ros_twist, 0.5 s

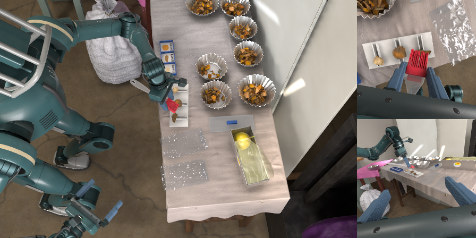R 340 -237 150, 46 89 -7, 89 -46 7, 110. L 474 157 89, 23 -6 -97, -25 -97 0, 40. Base. Camera 620 -572 1471, -6 43 -90, 99 17 1

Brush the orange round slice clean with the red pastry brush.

right_twist: {linear: {x: 0.000, y: 0.000, z: 0.000}, angular: {x: 0.00, y: 0.00, z: 0.00}}
right_gripper: {position: 0.110}
left_twist: {linear: {x: -0.004, y: -0.020, z: -0.065}, angular: {x: 0.02, y: 0.02, z: 0.03}}
left_gripper: {position: 0.030}
cmd_vel: {linear: {x: 0.000, y: 0.000}, angular: {z: 0.000}}
